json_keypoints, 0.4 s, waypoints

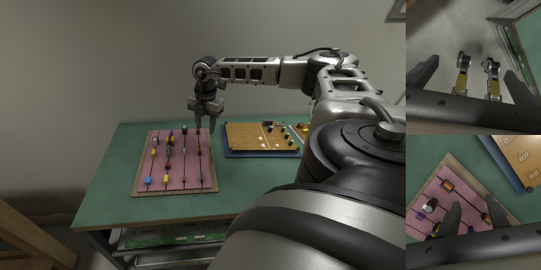R 409 -455 894, 0 0 -100, -98 -20 0, 42. L 388 113 1022, 0 0 -100, 0 -100 0, 110. Base. Head -50 40. Camera 95 -65 1276, 49 -59 -64, -77 -64 0
{"right": {"points": [409.3, -454.5, 1014.1, 439.5, -448.9, 893.9, 378.4, -461.2, 894.2]}, "left": {"points": [387.7, 113.1, 1142.2, 387.9, 48.1, 1022.1, 387.7, 178.1, 1022.2]}, "base": [0.0, 0.0, 0.000], "head": [-0.875, 0.691]}

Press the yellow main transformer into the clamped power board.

{"right": {"points": [486.6, -368.5, 1006.8, 510.2, -348.6, 886.7, 462.8, -389.0, 886.8]}, "left": {"points": [387.8, 113.2, 1142.1, 388.0, 48.2, 1022.1, 387.7, 178.2, 1022.1]}, "base": [-0.2, 0.0, 0.000]}
